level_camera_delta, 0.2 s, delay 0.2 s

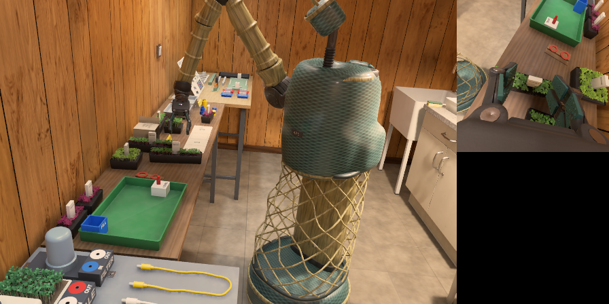R -192 606 1650, 2 72 -69, -100 0 -3, 68. Base. Camera 1575, 2 39 92, 100 -6 0

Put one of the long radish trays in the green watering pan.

R497503500500500500500 B500500500
